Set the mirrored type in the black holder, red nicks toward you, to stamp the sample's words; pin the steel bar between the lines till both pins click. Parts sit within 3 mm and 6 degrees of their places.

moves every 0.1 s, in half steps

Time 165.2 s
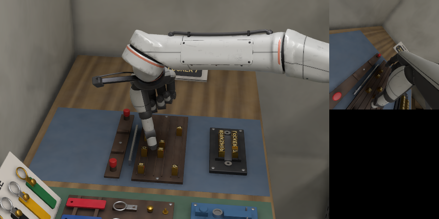C532 R496689534516599502486500599086t522493677i522638678m509562606r486557594l470555585e593614465

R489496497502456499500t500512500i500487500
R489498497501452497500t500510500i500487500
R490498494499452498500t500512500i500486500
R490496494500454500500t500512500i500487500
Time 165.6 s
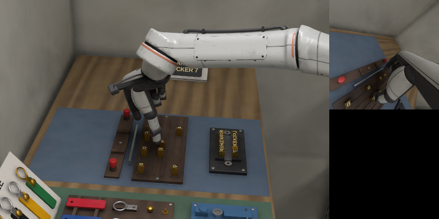C532 R494689534517598506457502590064t522506677i522622678m509562606r486557594l470555585e599611464

R489498497500454500500t500510500i500488500
R489498497500452500500t500510500i500488500
R491498496500454500500t500510500i500488500
R492496498500454500500t500510500i500489500
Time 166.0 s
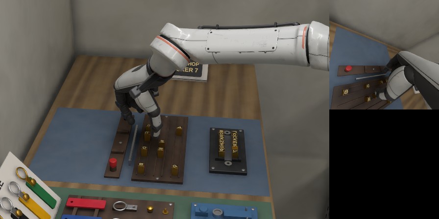C532 R491689534516598512428503569042t522520677i522606678m509562606r486557594l470555585e603610464

R491498496500454500500t500510500i500489500
R491498496499454498500t500510500i500489500
R489498497499452498500t500511500i500489500
R490498499499454498500t500511500i501488500
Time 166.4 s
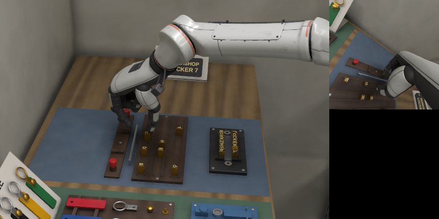C532 R488688534512598517407505536020t522535677i522590678m509561606r486557594l470555585e604610466

R492498498500460500500t500512500i500495500
R492498498498466501500t500512500i500495500
R494498497498478501500t500500499
R499502498t500503498i501492498m500500498r500500498l501500499
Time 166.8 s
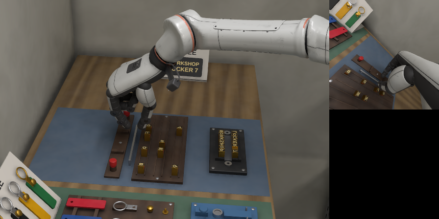C532 R486688534508598520401506511004t522547677i523583678m509561606r486557594l470555585e603611469

R501510497t500504500i500499500m500501500r500500499l501500500
R501518497t500504500i500498500
R501522497t500505499i500496499m500500497r500500497l500501498
R501518497t500502500i500501500m500500501r500500501l500500501
